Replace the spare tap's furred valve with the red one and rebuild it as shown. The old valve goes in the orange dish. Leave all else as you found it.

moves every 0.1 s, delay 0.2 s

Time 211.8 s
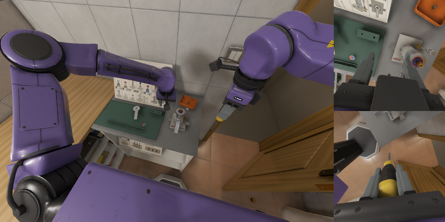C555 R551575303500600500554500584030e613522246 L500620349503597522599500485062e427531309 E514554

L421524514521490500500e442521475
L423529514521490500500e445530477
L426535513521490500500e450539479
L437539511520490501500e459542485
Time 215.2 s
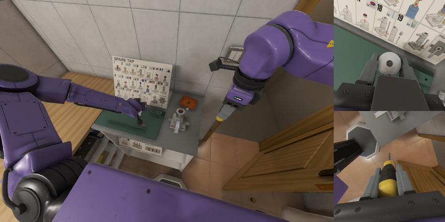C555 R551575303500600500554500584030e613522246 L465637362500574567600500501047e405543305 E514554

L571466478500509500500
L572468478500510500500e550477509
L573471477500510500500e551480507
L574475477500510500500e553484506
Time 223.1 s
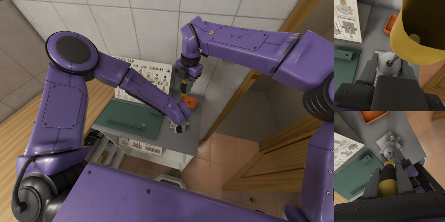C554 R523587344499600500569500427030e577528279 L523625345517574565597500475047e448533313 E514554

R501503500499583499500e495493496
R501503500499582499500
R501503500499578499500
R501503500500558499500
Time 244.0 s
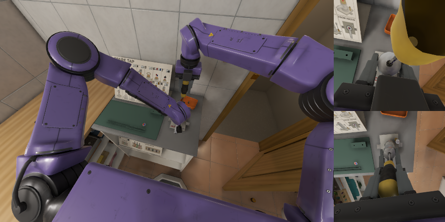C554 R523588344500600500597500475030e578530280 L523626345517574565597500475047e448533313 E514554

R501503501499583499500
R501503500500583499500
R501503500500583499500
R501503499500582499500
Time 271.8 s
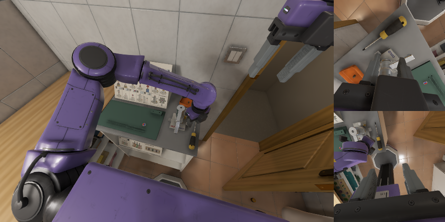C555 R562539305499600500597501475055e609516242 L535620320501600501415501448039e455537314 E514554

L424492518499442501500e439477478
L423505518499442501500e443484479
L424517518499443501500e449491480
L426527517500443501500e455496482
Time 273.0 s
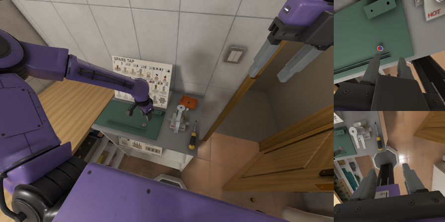C555 R562539305499600500597501475055e609516243 L471636335500600500579500439039e418527303 E514554

L493530502501478500500
hold
L500505499500496500500
hold
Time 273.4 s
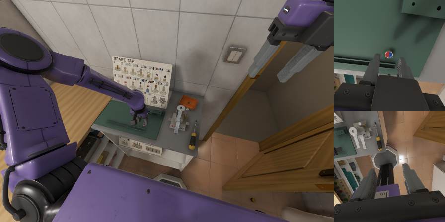C555 R562539305499600500597500475055e609516242 L465650336500600500596500472039e422529307 E514554

hold
L500501500500500500493
L500506500
L500512499
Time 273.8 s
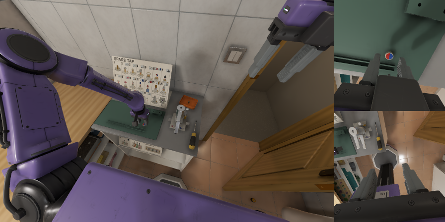C555 R562539305499600500597500475055e609516243 L465652336500600500597500475039e423530308 E514554

L500517499
L500519499
L500514499
L500508500500500500478
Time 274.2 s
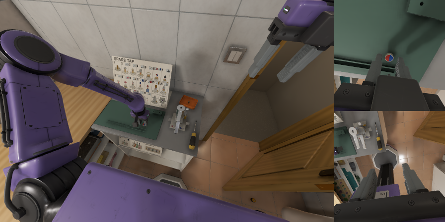C555 R562539305499600500597500475055e609516243 L465654336500600500597500475032e425531309 E514554

hold
hold
hold
L500498500
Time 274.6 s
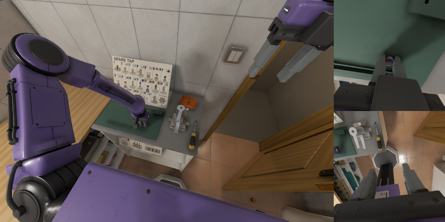C555 R562539305499600500597500475055e609516243 L465658336500600500597500475018e427533311 E514554

L502489500
L505478500e493488491
L516462502e495483487
L528450503e499478485
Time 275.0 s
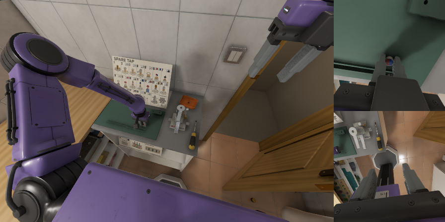C555 R562539305499600500597500475055e609516242 L466657336500600500597500475018e426533310 E514554

L541444505e508477486
L550444506e516479489
L556447507e523483492
L560450507e529486495
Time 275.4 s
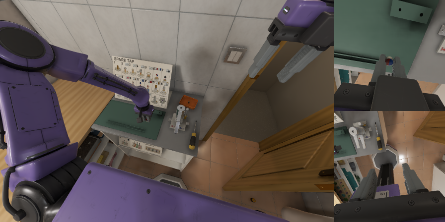C555 R562539305500600500597500475055e609516243 L474642337500600500597500475018e426526306 E514554

L563453507500500500500e533489497
L565456507e538493499
L567460508e542497501
L569466508e545501502
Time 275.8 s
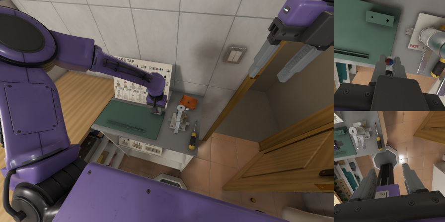C555 R562539305500600500597500475055e609516242 L495624340500600500597500475018e437521304 E514554

L565476508e546506504
L558489507e543511505
L542504505
L527514503
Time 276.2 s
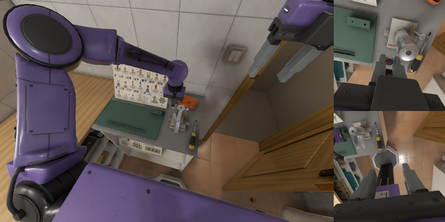C555 R562539305500600500597500475055e609516243 L514615342499600500597501475018e448521304 E514554

L513515502
hold
hold
hold
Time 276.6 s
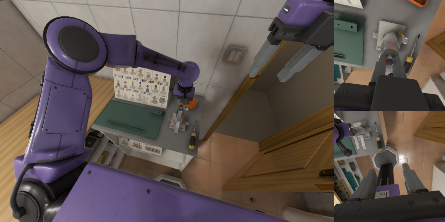C555 R562539305499600500597500475055e608516242 L523618343500600500597500475018e458525306 E514554

hold
L499502499
L499505500
L499507500
L500508500
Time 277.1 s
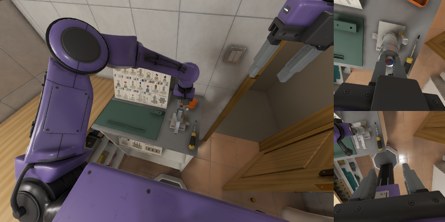C555 R562539305499600500597500475055e609516243 L523619343500600500597500475018e458525307 E514554

L500508500
L500509500
L500509500
L500508500
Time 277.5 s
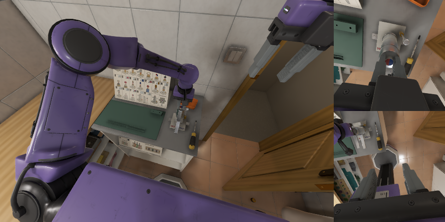C554 R562539305499600500597500475055e609516243 L523621344500600500597500475018e459526307 E514554

L500504500
L500500500
L500499500
hold
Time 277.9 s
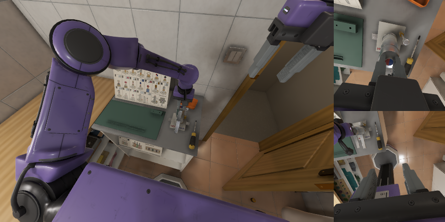C554 R562539305500600500597500475055e609516243 L523621344500600501597500475018e459526307 E514554

hold
hold
L500499500500500500514
hold
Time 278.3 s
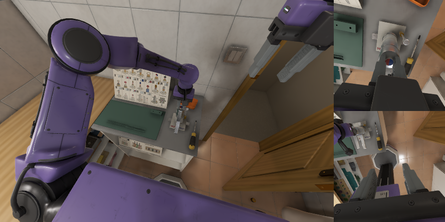C555 R562539305499600500597500475055e609516242 L523620343500600500597500475018e459526307 E514554

hold
hold
L500498500
L500488499
L500475499500500500528
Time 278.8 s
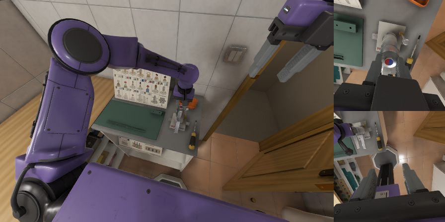C555 R562539305499600500597500475055e609516242 L523620343500600500597500475032e459526307 E514554

L499455496e488483489
L497440492e484477484
L495433481e479472478
L492437471
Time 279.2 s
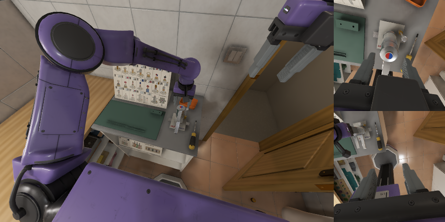C555 R562539305499600500597501475055e609516242 L523612343500600500597500475060e457523305 E514554

L491454463
L490471462
L493487471
hold
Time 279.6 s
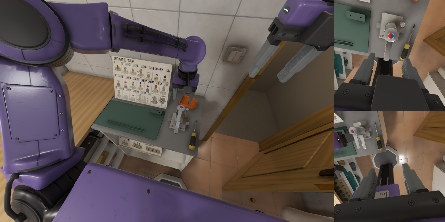C555 R562539305499600500597501475055e609516243 L520593333500600501597500475060e449512295 E514554

L498499494
hold
hold
hold
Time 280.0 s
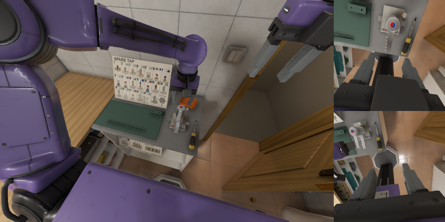C555 R562539305499600500597501475055e609516243 L519591329500600500597500475060e448510293 E514554

hold
hold
hold
hold
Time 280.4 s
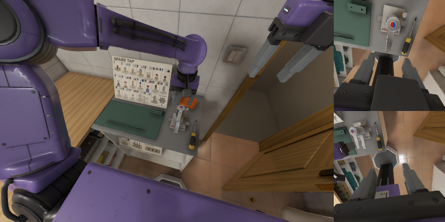C555 R562539305499600500597500475055e609516243 L519591329500600500597500475060e448510293 E514554

hold
hold
hold
hold
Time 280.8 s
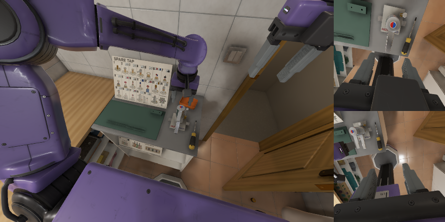C555 R562539305499600500597500475055e609516242 L519591329500600500597500475060e448510293 E514554

hold
hold
hold
hold
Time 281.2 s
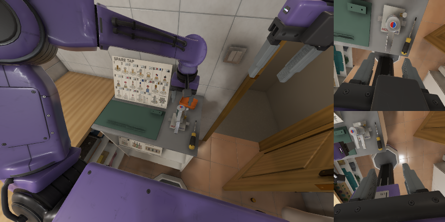C555 R562539305499600500597500475055e609516243 L519591329500600500597500475060e448510293 E514554

done
